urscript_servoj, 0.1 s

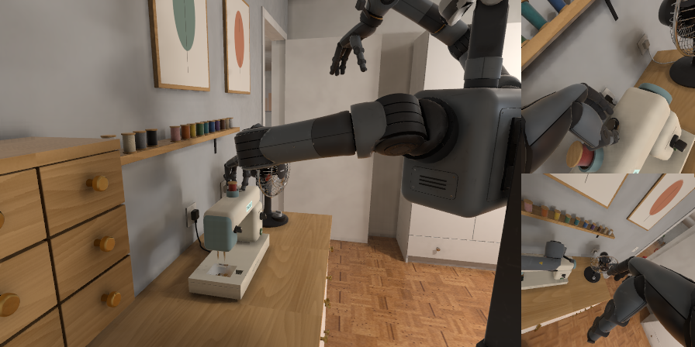R joints 128 60 -71 92 -80 98 -118, 438 -5 681, 0 0 -100, 100 0 0, 96, tips 17 -13 122, 29 106 124, 6 107 125, -18 107 121. L joints 61 55 -65 88 41 -69 74, 719 243 281, 3 2 -100, -94 -35 -4, 31, tips 17 -23 123, 26 -70 125, 6 -71 124, -13 -41 64. Torso joints 846. Camera -319 765 585, 84 -50 -22, -51 -86 -1
servoj([2.2389, 1.0426, -1.2470, 1.6095, -1.4036, 1.7085, -2.0519]) # right
rq_move(0) # right
set_thumb([0.017, -0.013, 0.122]) # right
set_index([0.029, 0.106, 0.124]) # right
set_middle([0.006, 0.107, 0.125]) # right
set_ring([-0.018, 0.107, 0.121]) # right
servoj([1.0609, 0.9578, -1.1321, 1.5359, 0.7234, -1.2011, 1.2866]) # left
rq_move(173) # left
set_thumb([0.017, -0.023, 0.123]) # left
set_index([0.026, -0.070, 0.125]) # left
set_middle([0.006, -0.071, 0.124]) # left
set_ring([-0.013, -0.041, 0.064]) # left
set_torso([0.846])

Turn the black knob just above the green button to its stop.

servoj([2.2387, 1.0440, -1.2465, 1.6110, -1.4033, 1.7085, -2.0517]) # right
servoj([1.0822, 0.9705, -1.1155, 1.5599, 0.7383, -1.2383, 1.2761]) # left
set_middle([0.006, -0.070, 0.124]) # left
set_ring([-0.013, -0.040, 0.067]) # left
